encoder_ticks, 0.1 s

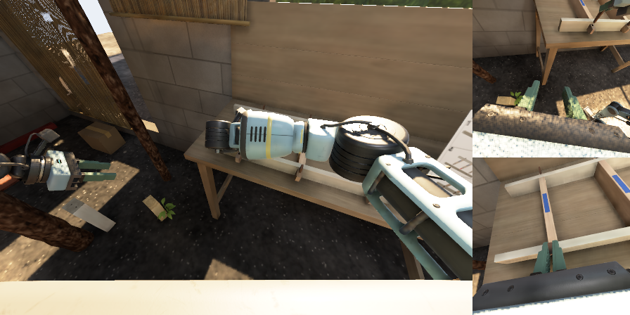R joints 110 2 -100 75 -138 87 103, 642 -14 119, 67 -29 -69, -39 -92 1, 6. L joints 139 91 -126 112 -69 40 -37, 476 394 144, 49 -51 -71, -71 -70 1, 46. Torso joints 424. Base. Head 0 48. Camera 183 0 531, 67 0 -74, 0 -100 0
3297,2073,908,2906,474,3041,3214,6,3628,3081,618,3327,1267,2505,1625,46,424,0,0,2048,2047,2595

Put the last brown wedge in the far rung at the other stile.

3283,2069,900,2898,463,3031,3222,0,3628,3081,618,3327,1267,2505,1625,46,424,0,0,2048,2046,2595
